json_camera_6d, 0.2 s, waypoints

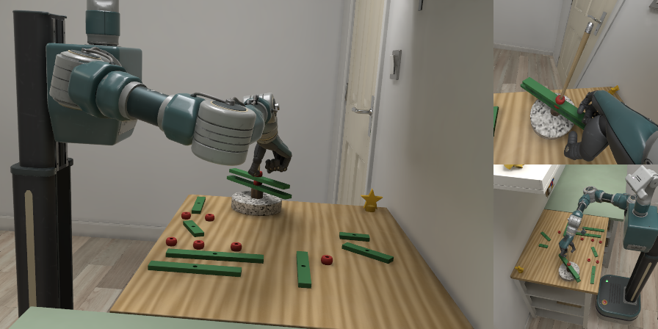R 42 30 1306, -24 90 36, 67 -12 73, 22, tips 16 21 107, 17 73 107, 6 43 74, -10 42 65, -22 40 59. Base. Camera 409, 5 -98 -21
{"arm": {"position": [0.042, 0.030, 1.306], "rotation": [-0.702, -0.421, 0.574, 0.670, -0.117, 0.733], "gripper": 0.022, "thumb": [0.016, 0.021, 0.107], "index": [0.017, 0.073, 0.107], "middle": [0.006, 0.043, 0.074], "ring": [-0.010, 0.042, 0.065], "little": [-0.022, 0.040, 0.059]}, "base": [0.000, 0.000, 0.000]}

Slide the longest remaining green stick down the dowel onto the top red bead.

{"arm": {"position": [0.022, 0.045, 1.251], "rotation": [-0.806, -0.403, 0.433, 0.522, -0.142, 0.841], "gripper": 0.022, "thumb": [0.016, 0.021, 0.107], "index": [0.017, 0.072, 0.107], "middle": [0.006, 0.044, 0.074], "ring": [-0.010, 0.041, 0.065], "little": [-0.022, 0.039, 0.059]}, "base": [0.000, 0.000, 0.000]}
